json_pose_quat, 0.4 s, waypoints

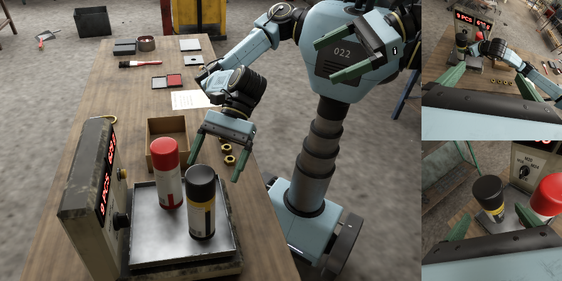R 630 -86 233, 78 11 -62, 14 -99 0, 98. L 393 36 433, 48 -72 -51, -76 -62 16, 110. Camera 1009 190 705, -62 -46 -64, -60 80 0
{"right": {"position": [0.630, -0.086, 0.233], "rotation": [0.029, -0.897, -0.062, -0.437], "gripper": 0.098}, "left": {"position": [0.393, 0.036, 0.433], "rotation": [0.273, 0.801, -0.337, 0.413], "gripper": 0.110}}

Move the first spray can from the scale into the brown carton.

{"right": {"position": [0.636, -0.085, 0.230], "rotation": [0.030, -0.896, -0.062, -0.438]}, "left": {"position": [0.393, 0.035, 0.433]}}
